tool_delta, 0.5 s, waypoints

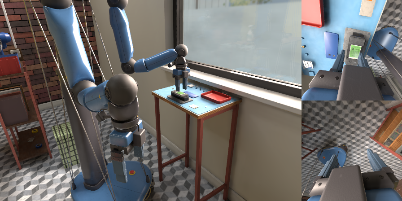R -78 384 451, 0 100 0, -38 0 -93, 94. L 161 426 1162, 0 100 0, -85 0 -52, 43. Base. Camera 495, -2 39 92, 100 6 0

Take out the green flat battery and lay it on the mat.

R501499500 L502509506500500499500 B500500500
